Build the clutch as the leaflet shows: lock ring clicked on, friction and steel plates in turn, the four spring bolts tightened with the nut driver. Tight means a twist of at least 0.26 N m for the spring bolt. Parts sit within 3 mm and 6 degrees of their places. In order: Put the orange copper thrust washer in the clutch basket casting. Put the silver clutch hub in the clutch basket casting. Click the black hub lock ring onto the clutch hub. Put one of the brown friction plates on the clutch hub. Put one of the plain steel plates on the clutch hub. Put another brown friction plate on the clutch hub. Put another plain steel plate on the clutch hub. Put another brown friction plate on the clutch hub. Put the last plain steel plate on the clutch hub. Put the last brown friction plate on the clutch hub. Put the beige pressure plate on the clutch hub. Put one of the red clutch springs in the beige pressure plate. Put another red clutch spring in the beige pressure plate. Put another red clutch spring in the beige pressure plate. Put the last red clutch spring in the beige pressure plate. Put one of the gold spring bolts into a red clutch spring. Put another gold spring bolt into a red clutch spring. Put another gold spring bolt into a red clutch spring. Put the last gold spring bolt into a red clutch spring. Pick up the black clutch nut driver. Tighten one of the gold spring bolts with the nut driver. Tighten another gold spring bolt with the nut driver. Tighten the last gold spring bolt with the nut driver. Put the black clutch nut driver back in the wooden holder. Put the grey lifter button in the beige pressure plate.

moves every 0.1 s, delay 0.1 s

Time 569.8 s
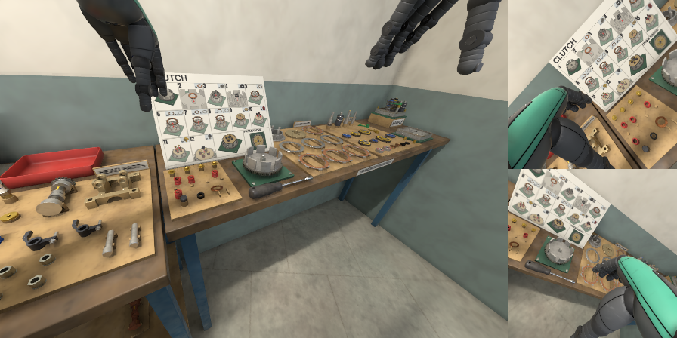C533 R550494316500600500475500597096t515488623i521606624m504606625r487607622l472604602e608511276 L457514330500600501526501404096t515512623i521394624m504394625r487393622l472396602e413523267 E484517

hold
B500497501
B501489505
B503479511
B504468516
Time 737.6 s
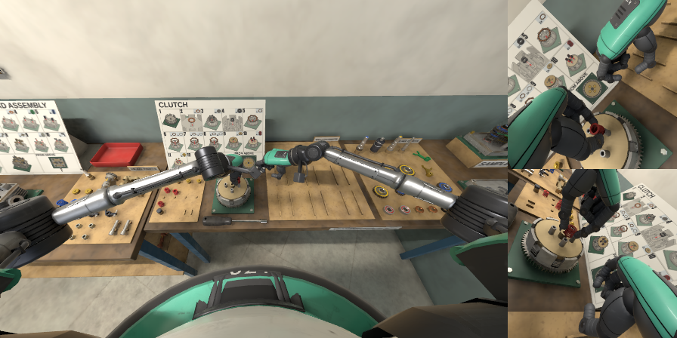C551 R512629350483598508411481541015t517526606i517568608m506543574r490540566l479539560e600569280 L485620339501600500477500403006t515469624i516440625m506456565r490458557l478459552e401571275 E497551

hold
hold
hold
L501505500501500500500
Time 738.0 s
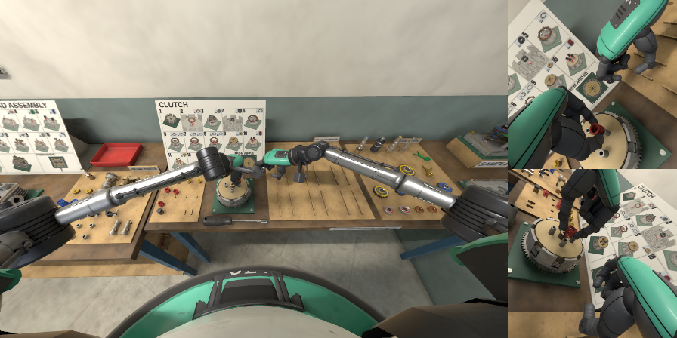C551 R512629350483598508411481541015t517526606i517568608m506543574r490540566l479539560e601569280 L485620338501600500478500403006t515469624i516440625m506456565r490458557l478459552e402572275 E497551

L500510500503500499500
L500510500
L499508500501500499500
L500511500
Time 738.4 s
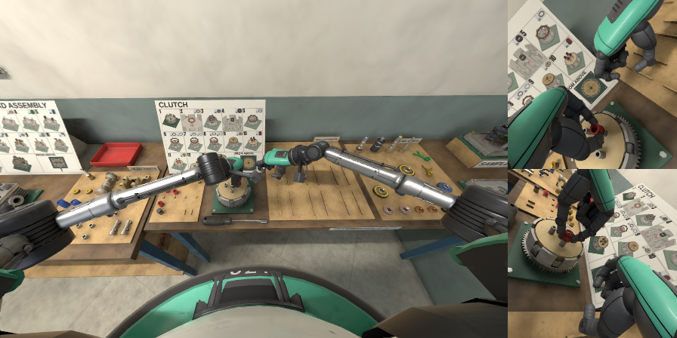C551 R512629350483598508411481541015t517526606i517568608m506543574r490540566l479539560e601569280 L485624339502600503478503403006t515469624i516440625m506456565r490458557l478459552e402573274 E497551

L500514500
L500510500
hold
Lt503493498
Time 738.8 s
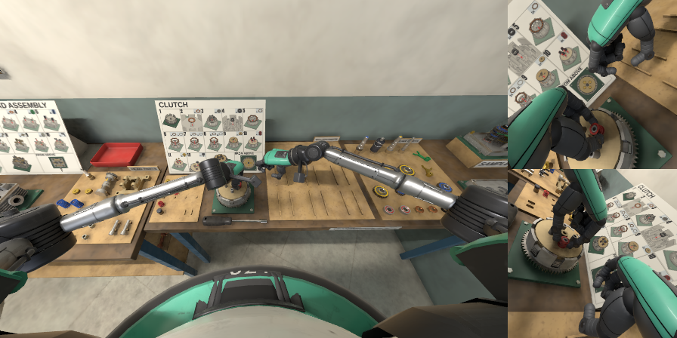C551 R512629350483598508411481541015t517526606i517568608m506543574r490540566l479539560e601569280 L485628339502600503478503403005t515469624i516440625m506456565r490458557l478459552e402574273 E497551

hold
Lt501496499i500504499
Lt500499500i500501500
Lt499500500i500499500
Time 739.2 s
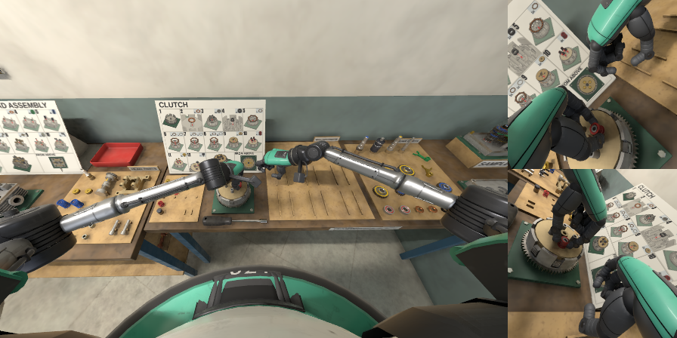C551 R512629350483598508411481541015t517526606i517568608m506543574r490540566l479539560e601569280 L485628339502600503478503403006t516469624i516440625m506456565r490458557l478459552e402574273 E497551

Lt499501500i500499500
Lt499502500i500498500
Lt500503500i500498500
Lt500503500i500497500
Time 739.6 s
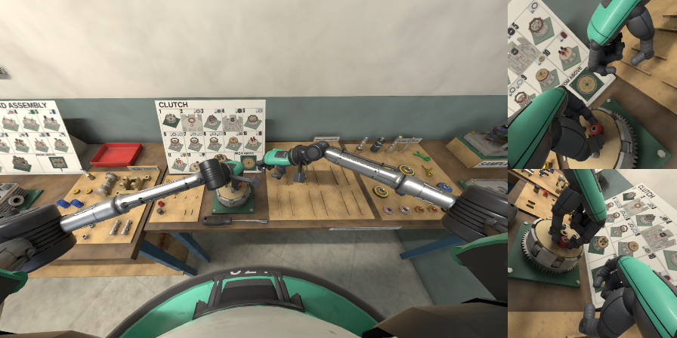C551 R512629350483598508411481541015t517526606i517568608m506543574r490540566l479539560e601569280 L485628339502600503478503403008t515470624i516438626m506456565r490458557l478459552e402574273 E497551

Lt500503500
Li500499500
hold
L499498500t499504500i499498500m500500501e498496502
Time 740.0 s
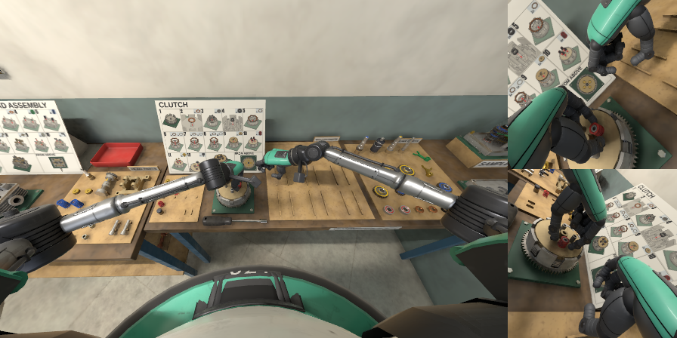C551 R512629350483598508411481541015t517526606i517568608m506543574r490540566l479539560e601569280 L485628339502600503478503403012t515473624i516436626m506456565r490458557l478459552e402574273 E497551

L491488500t499505500i499496500m500499503r500500502l500501503
L479478501t500502500m500500504r501503504
L463483501m500500504r500501506l500500503
L450494502t496499500m500499504l501501504
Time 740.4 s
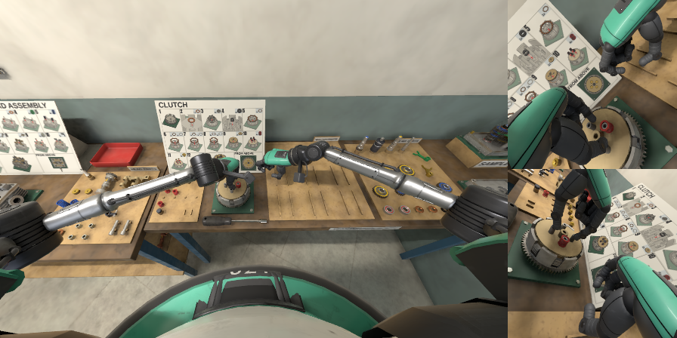C551 R512629350483598508411481541015t517526606i517568608m506543574r490540566l479539560e600569280 L476622339502600503478503403017t516476624i515432626m507456569r490460561l478460555e395569270 E497551

L448503501499505500500m500500502r500499503
L451507501499510500500m500500502r500500502l501501503
L454509501500514500500m500500502r500500502
L456512501500517501500e480474483
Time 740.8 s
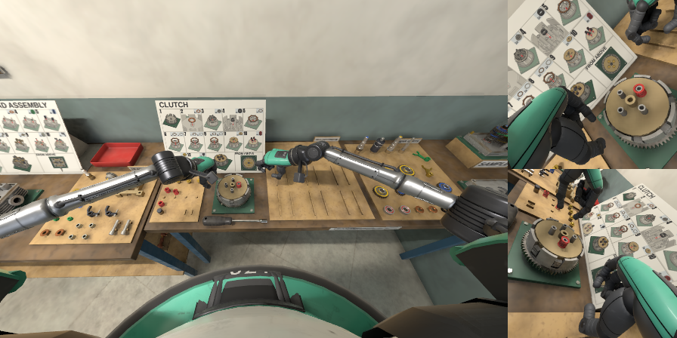C551 R512629350483598508411481541015t517526606i517568608m506543574r490540566l479539560e601569280 L458624339502600502468502405016t515475624i515431626m507456571r490460565l479461559e386563262 E497551

L456514501500518501500m500500502r500500501
L456514501500518500500
L455514501499518500500
L455513501500519501500m499501501
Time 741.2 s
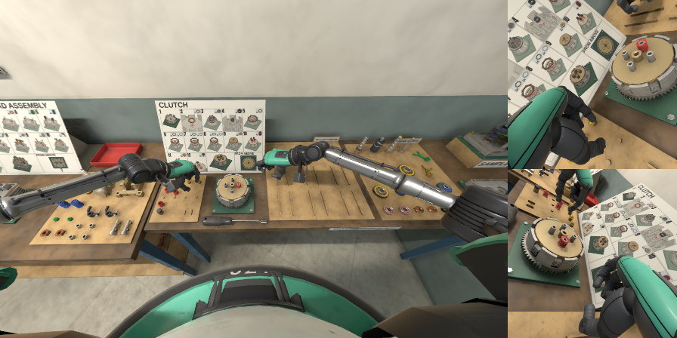C551 R512629350483598508411481541015t517526606i517568608m506543574r490540566l479539560e601569280 L437631340501600501442501419016t515475624i515431626m507456573r490460566l479460559e378552255 E497551

L456514501500519501500
L460513501500518500500
L476508501500511500500
L492502500
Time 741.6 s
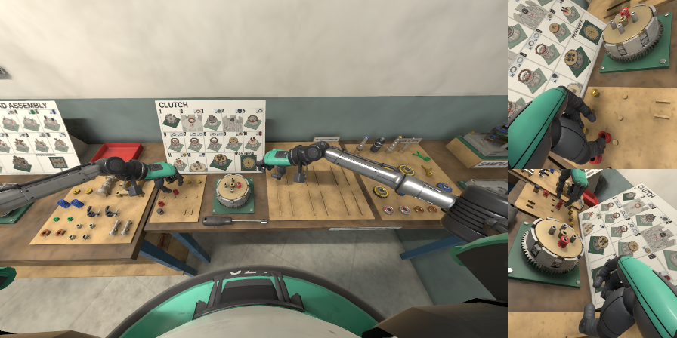C551 R512629350483598508411481541015t517526606i517568608m506543574r490540566l479539560e601569280 L421636340500600501426501433016t515475624i515431626m506456574r490460566l479460559e377551254 E497551

L500500499500501500500
hold
hold
L501505499
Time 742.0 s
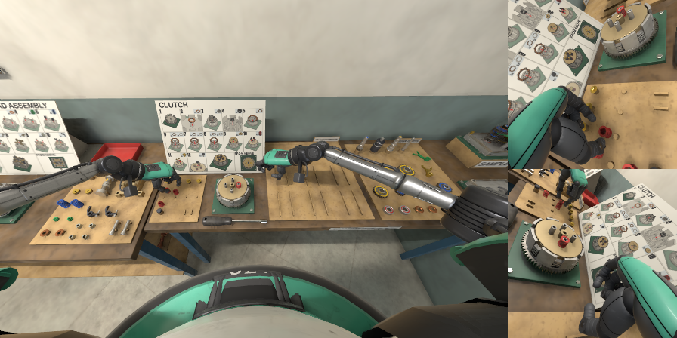C551 R512629350483598508411481541015t517526606i517568608m506543574r490540566l479539560e601569280 L421636340500600501424501435016t515475624i515431626m506456574r490460566l479460559e377552254 E497551

L502511498499500501500
L501514498
L500513499
L500508500
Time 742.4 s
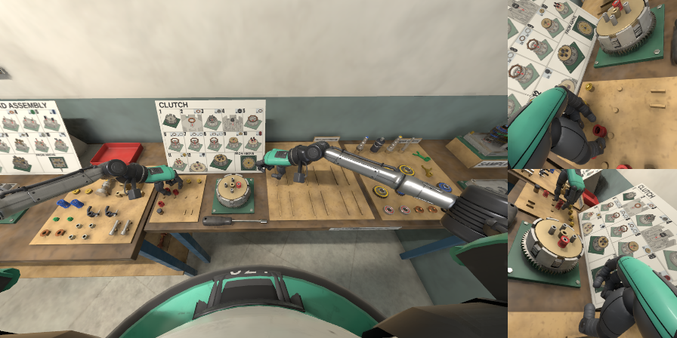C551 R512629350483598508411481541015t517526606i517568608m506543574r490540566l479539560e601569280 L421641339499600500424499435016t515475624i515431626m506456574r490460566l479460559e378553255 E497551

hold
L500500500
Lt500498500i500504499
Lt500496500i501506499
Li500506500
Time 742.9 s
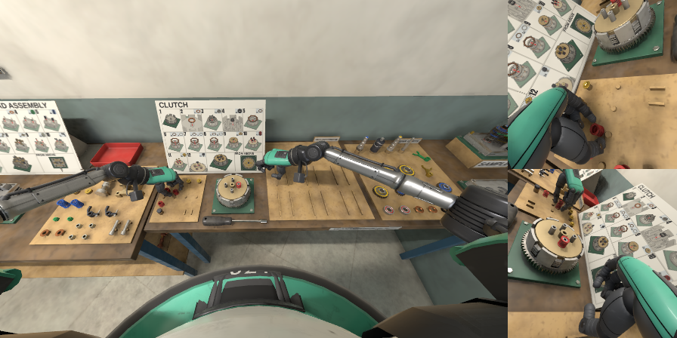C551 R512629350483598508411481541015t517526606i517568608m506543574r490540566l479539560e601569280 L421642339499600500424499435014t515474624i515433625m506457574r490460566l479460559e379554255 E497551

Lt500496500
Lt500497500i500504500
Lt500497500i501506500
Lt500497500
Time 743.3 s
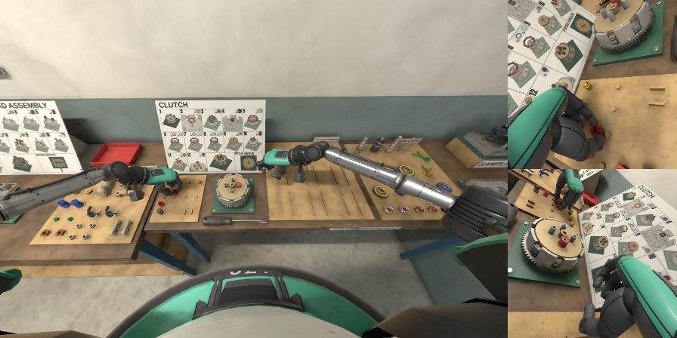C551 R512629350483598508411481541015t517526606i517568608m506543574r490540566l479539560e601569280 L421642339499600500424499435007t515470624i515438626m506457574r490460566l479460559e379554255 E497551

Lt500498499i500503499
Lt500493498i500506497m500500498r500500498l500500498
Lm501500497r500500497
Lt500492498i501507498l501500497
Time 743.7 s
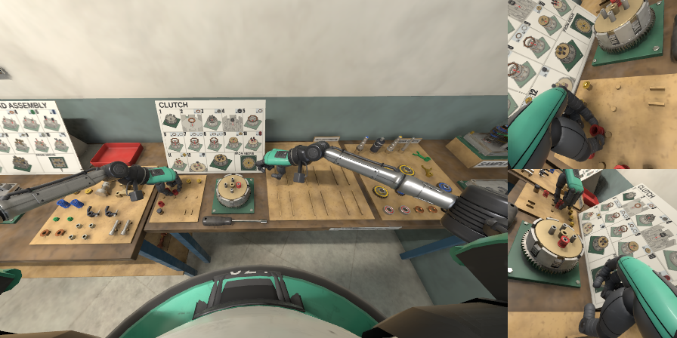C551 R512629350483598508411481541015t517526606i517568608m506543574r490540566l479539560e601569280 L421642339499600500424499435006t515470624i516441625m506456573r490460565l479460558e379554255 E497551

Lt501492498m500500497r500500497
Lm500500497r500500497l501499498
Lm500500497l500500498
Lm500500497r500500497l500500498
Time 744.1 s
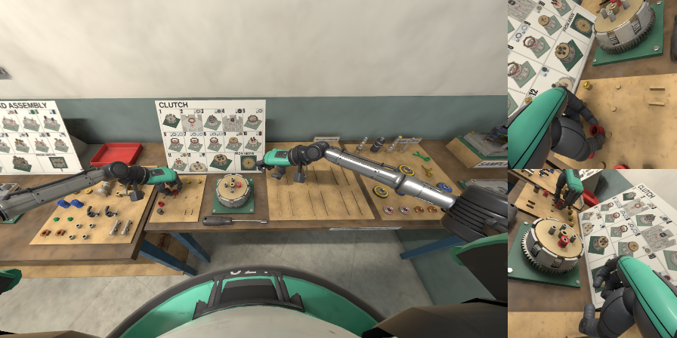C551 R512629350483598508411481541015t517526606i517568608m506543574r490540566l479539560e601569280 L421642339499600500424499435006t515469624i516441625m506456569r490460561l479460555e379554255 E497551

L500497500
L501486500m500500497r500499498l500499498
L505474500
L519470501
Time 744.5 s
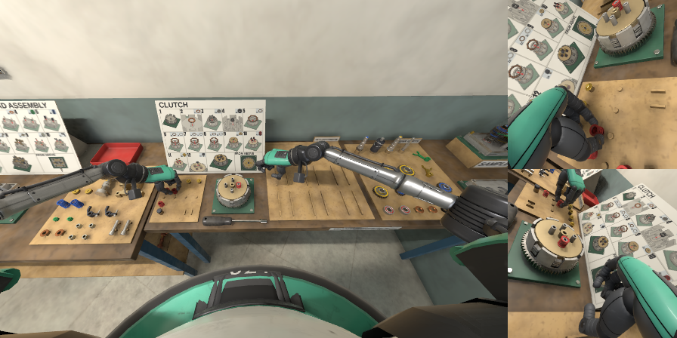C551 R512629350483598508411481541015t517526606i517568608m506543574r490540566l479539560e601569280 L421638339499600500424499435006t515469624i516440625m507456566r490459559l479460553e378553254 E497551

L533471503m500499499r500499499
L544475504
L548479505
L550482504e509502520
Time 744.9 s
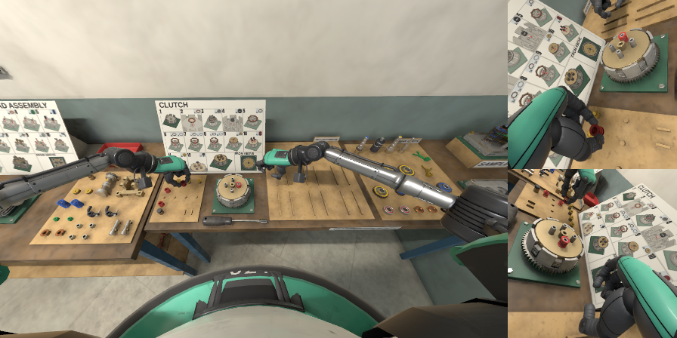C551 R512629350483598508411481541015t517526606i517568608m506543574r490540566l479539560e601569280 L436627341499600500424499434006t515469624i516440625m507455565r490458558l479459552e378551256 E497551

L549484504500501500500
L544488503500506500500
L539492503500511499500
L534496502501515499500
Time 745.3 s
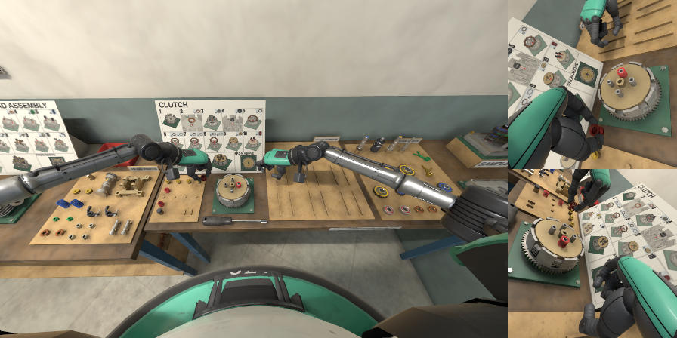C551 R512629350483598508411481541015t517526606i517568608m506543574r490540566l479539560e601569280 L458621343499600500419499441006t515469624i516440625m507455565r490458558l479459552e384553267 E497551

L531499502501518499500
L531500503501518499500
L531500503500518499500
L531500503500518500500
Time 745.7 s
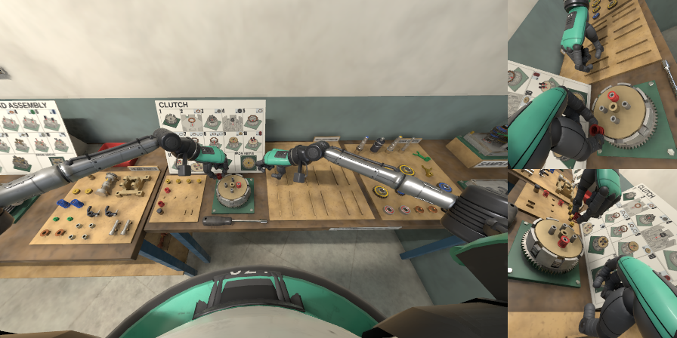C551 R512629350483598508411481541015t517526606i517568608m506543574r490540566l479539560e601569280 L469621344500600501408500461006t515469624i516440625m507455565r490458558l479459552e390556274 E497551

L529500502501517500500
L518500501501510499500
L506499500500504499500
hold
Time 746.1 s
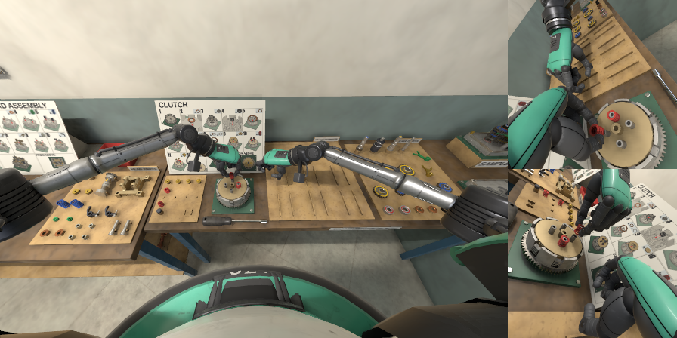C551 R512629350483598508411481541015t517526606i517568608m506543574r490540566l479539560e600569280 L479621344501600501402501480006t515469624i516440625m507455565r490458558l479459552e398559281 E497551

hold
L500500500
hold
L501502500
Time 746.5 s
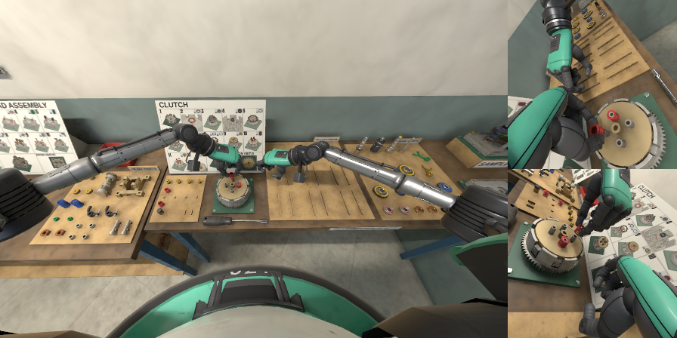C551 R512629350483598508411481541015t517526606i517568608m506543574r490540566l479539560e601569280 L479621344501600501402501480006t515469624i516440625m507455565r490458558l479459552e398559281 E497551

L501506499499500499500e501499501
L500508498498500499500
L500507500
L500509500
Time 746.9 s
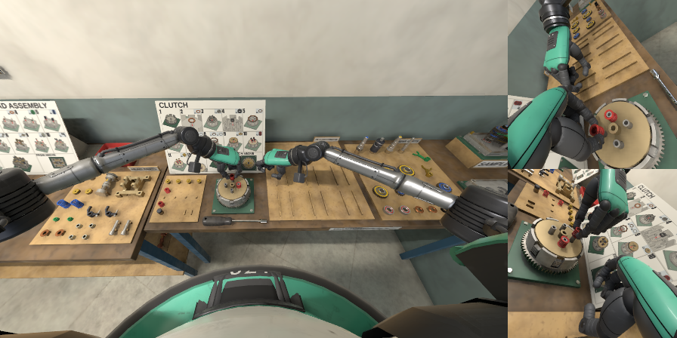C551 R512629350483598508411481541015t517526606i517568608m506543574r490540566l479539560e601569280 L479624344502600499402501480006t515469624i516440625m507455565r490458558l479459552e399560281 E497551

L500513500
L500512500
L500506500
hold
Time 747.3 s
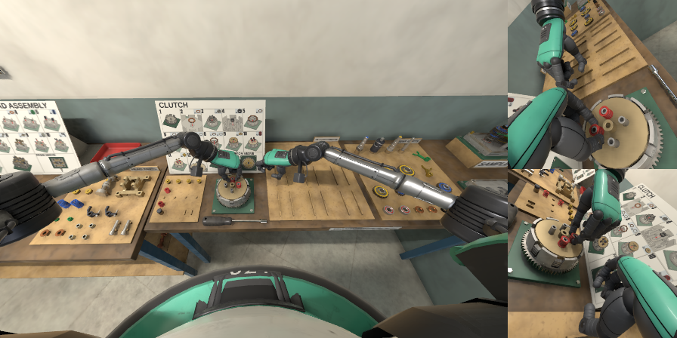C551 R512629350483598508411481541015t517526606i517568608m506543574r490540566l479539560e601569280 L479628344502600499402502480006t515469624i516441625m507455565r490458558l479459552e400562281 E497551

hold
Lt501497499i501503499
Lt500501500i500501500
Li500499500
Lt500502500i500498500
Lt500502500i500498500
Lt500502500i499498500
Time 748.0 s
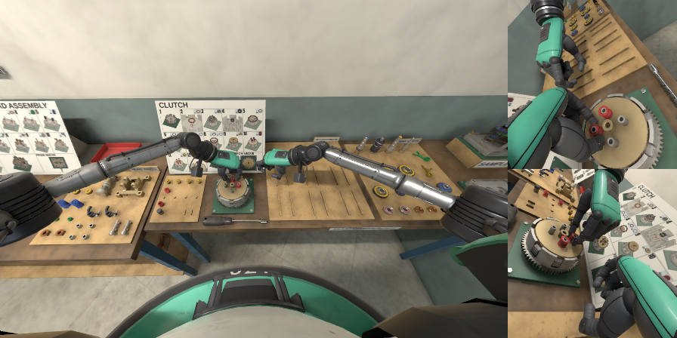C551 R512629350483598508411481541015t517526606i517568608m506543574r490540566l479539560e601569280 L479628344502600499402501480009t515471624i516438625m507455565r490458558l479459552e400562281 E497551

Li499496500m500500501r500500501l500500501
Lt500499500m500502504r500501504l500501504
L495493499t500502501i500495500m500501503l500501503
L487483499m500503505r500500504l500500503
L474481499m500501504r500499503l500500503
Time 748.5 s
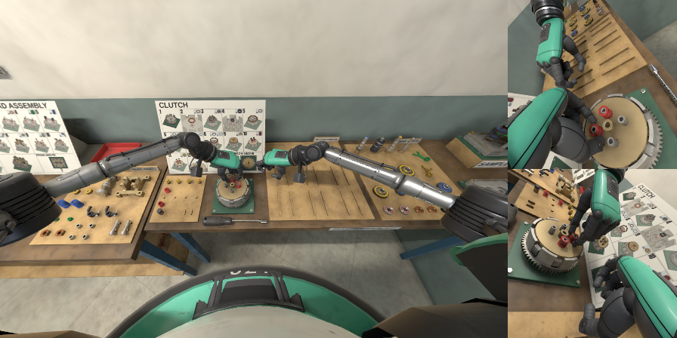C551 R512629350483598508411481541015t517526606i517568608m506543574r490540566l479539560e601569280 L479627344502600499402501480011t515472624i515434626m507457568r490459561l478460555e399561281 E497551

L461489498t500501500r500500502l500500502
L453499497500499500500m500500502r500500502l500500502
L451504497500498500500m500499502
L452508497500496501500r500500502e482493480
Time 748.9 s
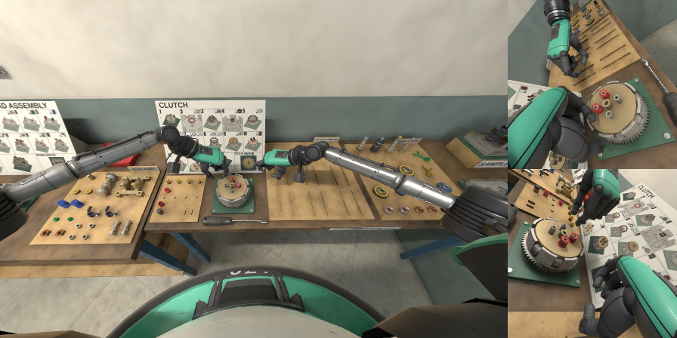C551 R512629350483598508411481541015t517526606i517568608m506543574r490540566l479539560e601569280 L461623343502600500402502479014t515474625i515432626m507458572r490459564l478460558e389558272 E497551

L453510498500494501500r500501501l501501501e484492482
L453512498500493501500m499499501r500501501
L453514497500493501500
L453514497500493501500
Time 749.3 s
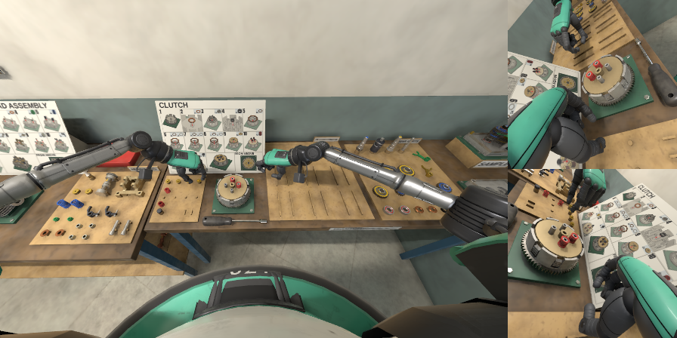C551 R512629350483598508411481541015t517526606i517568608m506543574r490540566l479539560e601569280 L443627342501600500404501471015t515474625i515432626m507457573r490460566l479461559e384555266 E497551

L452514497500493501500m500500501
L453514498500492501500
L453514498500492501500
L464510498500494500500
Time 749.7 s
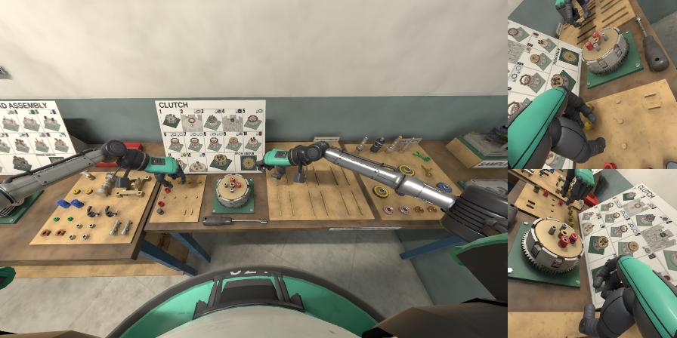C551 R512629350483598508411481541015t517526606i517568608m506543574r490540566l479539560e601569280 L423633341500600500408500461015t515474625i515432626m506457574r490460566l479461559e380555259 E497551

L482505498
hold
hold
L501499501
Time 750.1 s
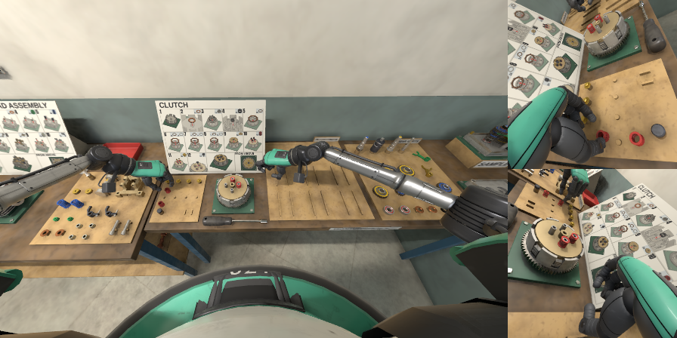C551 R512629350483598508411481541015t517526606i517568608m506543574r490540566l479539560e601569280 L414636340500600500410500456015t515474625i515432626m506457574r490460566l479461559e379555256 E497551

L499502502500500501500
L495508503
L494513502500500501500
L497516501
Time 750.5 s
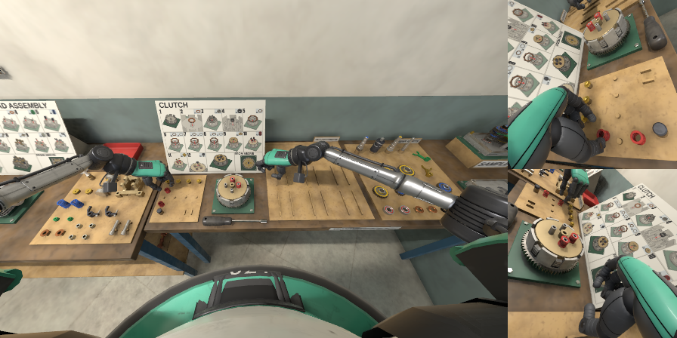C551 R512629350483598508411481541015t517526606i517568608m506543574r490540566l479539560e601569280 L413637341499600500410499456015t515474625i515432626m506457574r490460566l479461559e380556257 E497551

L500513500e503503504
hold
hold
hold
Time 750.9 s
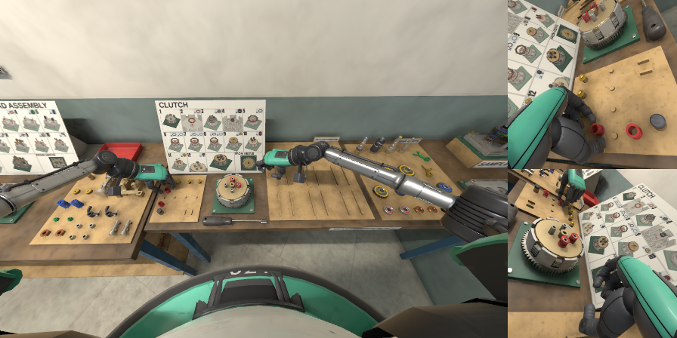C551 R512629350483598508411481541015t517526606i517568608m506543574r490540566l479539560e601569280 L412642341499600500410499457015t515474625i515432626m506457574r490460566l479461559e381557259 E497551

L500500500t500494500i500506500
hold
Li500506500
Lt500495500i501506500
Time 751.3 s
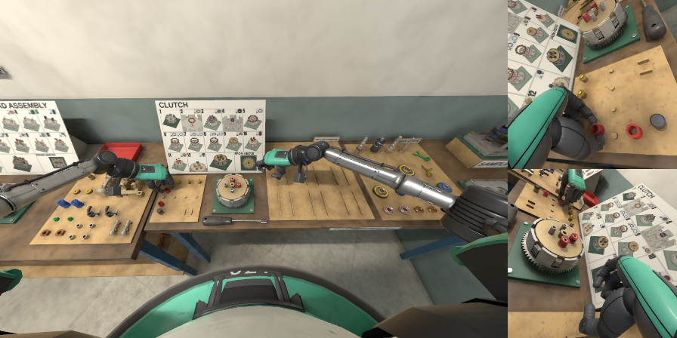C551 R512629350483598508411481541015t517526606i517568608m506543574r490540566l479539560e601569280 L412642341499600500410499456008t515470625i515437626m506457574r490460566l479461559e381557259 E497551

Lt500495500i501506500
Lt500499499i500503499
Lt500495498i500506498m500500498r500500499l500500499
Lt501492497i501508497m500500497r500500497l500500497
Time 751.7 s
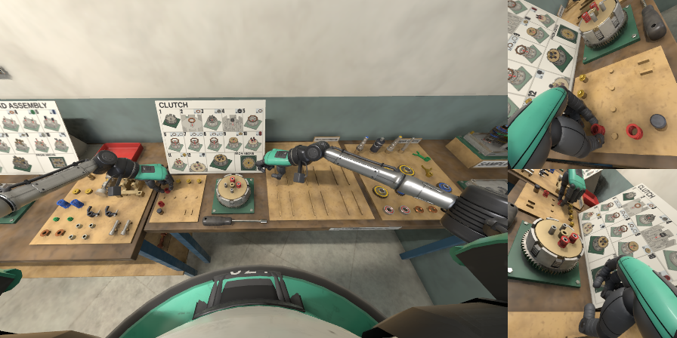C551 R512629350483598508411481541015t517526606i517568608m506543574r490540566l479539560e601569280 L412642341499600500410499456006t515469625i516439626m506457574r490460566l479461559e381557259 E497551

Lt501491498
Lm500500497r500500497
Lm500500497r500500497l501499498
Lm500500497l501499498
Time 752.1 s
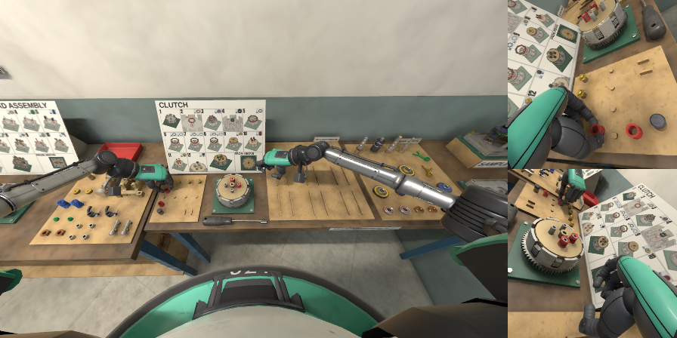C551 R512629350483598508411481541015t517526606i517568608m506543574r490540566l479539560e601569280 L412642341499600500410499456005t515468624i516440626m506456571r490460562l479461556e381557259 E497551

Lm500500497r500500497l501499498
L500492500m500500497l500500498
L502478500
L512470498m500500497r499499498l500499498
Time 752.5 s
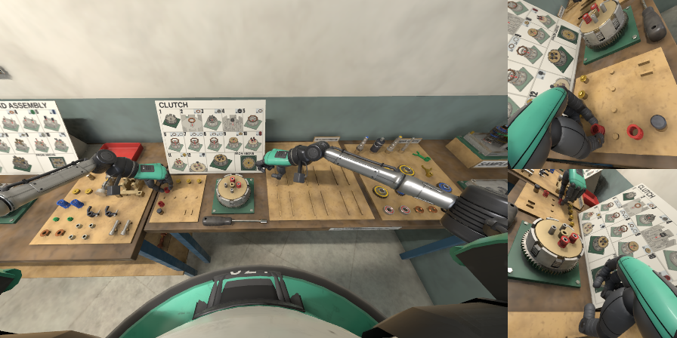C551 R512629350483598508411481541015t517526606i517568608m506543574r490540566l479539560e601569280 L412640341499600500410499456005t515468625i516440626m506456567r491460560l479460554e381557259 E497551

L530472496
L543477494
L550482493
L552484493m500499499r500498499
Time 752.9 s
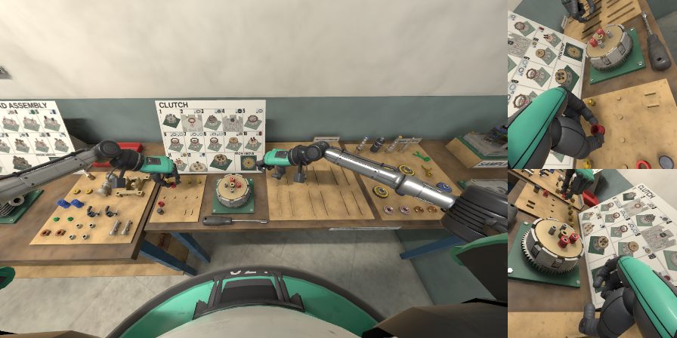C551 R512629350483598508411481541015t517526606i517568608m506543574r490540566l479539560e601569280 L428628339498600500410498456005t515468624i516440626m506456565r490459558l479459552e379552257 E497551

L553485492e504498511
L553486492
L554488493500501500500
L554492493500505499500
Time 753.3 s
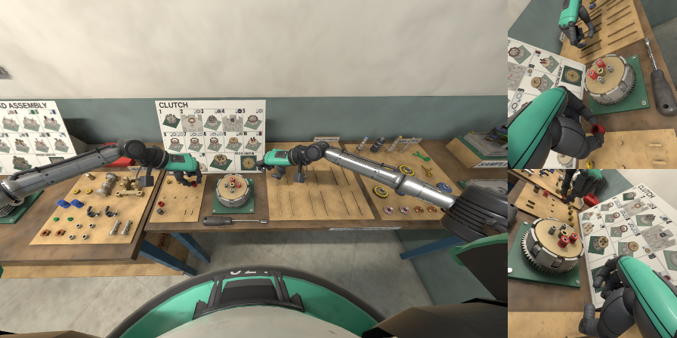C551 R512629350483598508411481541015t517526606i517568608m506543574r490540566l479539560e601569280 L448623336498600500410498457005t515468624i516440626m506455564r490457557l479459552e380552260 E497551

L554495493500511499500
L554498492500516499500
L554500492500517499500e525511529
L542501494500513499500
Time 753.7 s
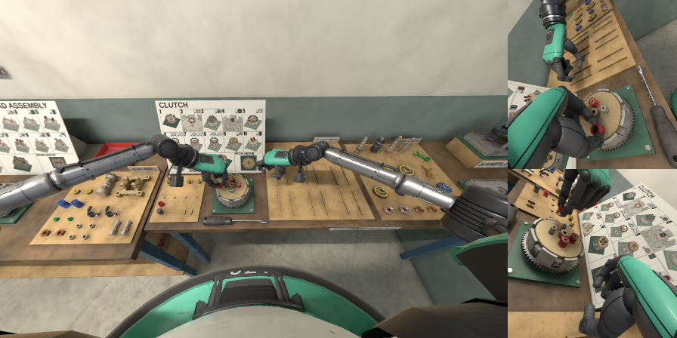C551 R512629350483598508411481541015t517526606i517568608m506543574r490540566l479539560e601569280 L471621333499600501404499473005t515468624i516440626m506455564r490457557l479459552e387557270 E497551

L520500497
L504499499
hold
hold
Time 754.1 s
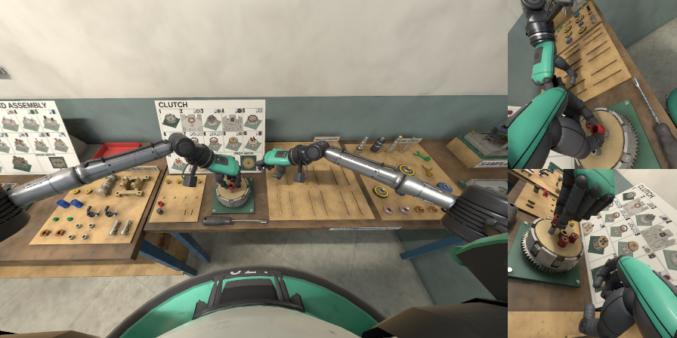C551 R512628350483598508411481541015t517526606i517568608m506543574r490540566l479539560e601569280 L479621332500600501402500481005t515468624i516440626m506455564r490457557l479459552e393558276 E497551

hold
L500504500
L500507501499500501500
L500508500
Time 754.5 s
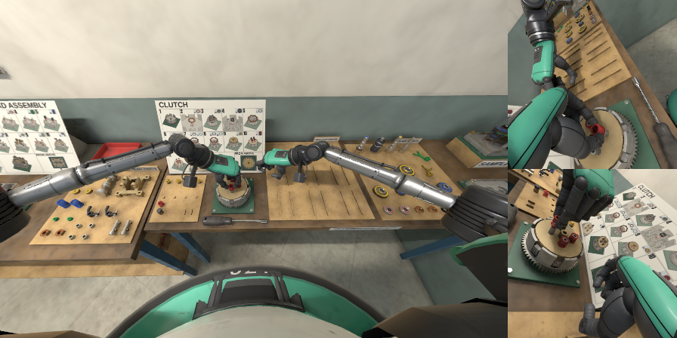C551 R512629350483598508411481541015t517526606i517568608m506543574r490540566l479539560e601569280 L479622332500600500402500481005t515468624i516440626m506455564r490457557l479459552e393559276 E497551

L500507500
L500511500
L500513500
L500509500
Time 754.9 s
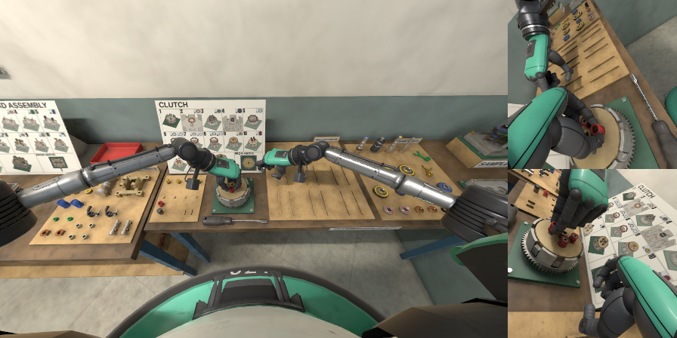C551 R512629350483598508411481541015t517526606i517568608m506543574r490540566l479539560e601569280 L479626332499600500402499481005t515468624i516440626m506455564r490457557l479459552e394560276 E497551

L500503500
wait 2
Lt501494499i501505499
Lt500498500i500502500
Lt500501500i500499500
Lt500501500i500499500
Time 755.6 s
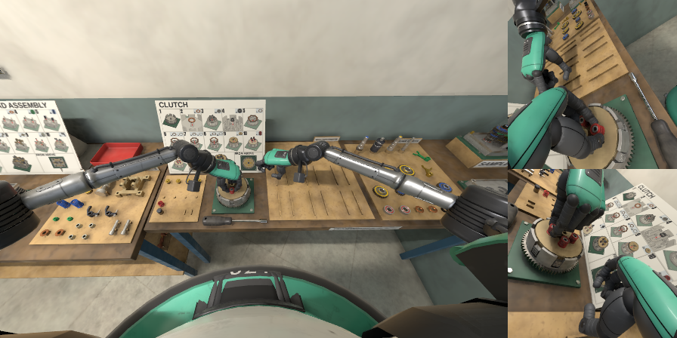C551 R512629350483598508411481541015t517526606i517568608m506543574r490540566l479539560e601569280 L479628333499600500402499481006t515468625i516439626m506455564r490457557l479459552e394561276 E497551

Lt500502500i500498500
Lt500502500i499498500
Lt500504500i499496500
Lt500502500m500500502r500500502l500501502
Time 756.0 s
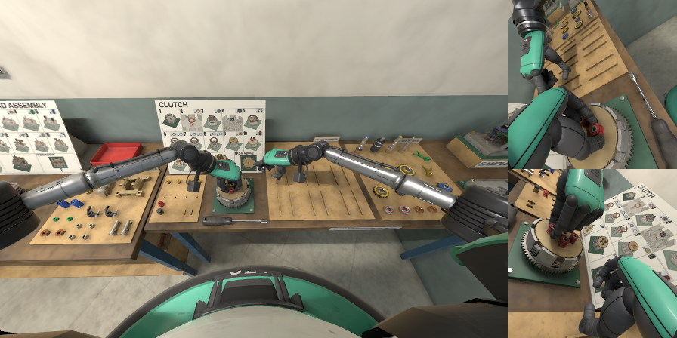C551 R512629350483598508411481541015t517526606i517568608m506543574r490540566l479539560e601569280 L479628332499600500402499481010t515471625i515436626m506455564r490457557l479459552e394561276 E497551

Lm500502504r500502503
Lm500501503r500501503l500502505
Lm500502505r500503504
Lm500502504r500502504l500501504
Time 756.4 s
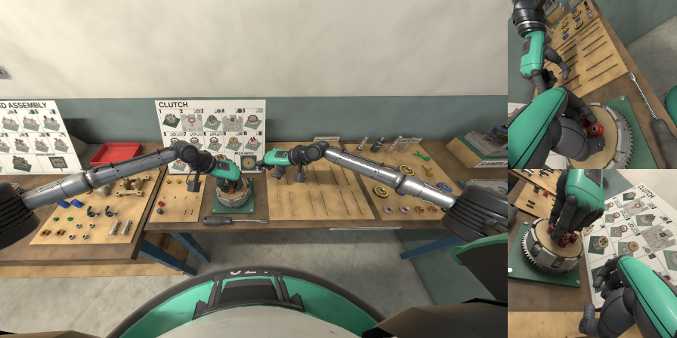C551 R512629350483598508411481541015t517526606i517568608m506543574r490540566l479539560e601569280 L479628332499600500402499481012t515472625i515434626m507457567r490459560l478461556e394561276 E497551

L498498500t500501499i500500499
L490488499t500502499i500498499m500500502r500500502l501500502
L480479499m500499502r500500502
L465483498t500502500
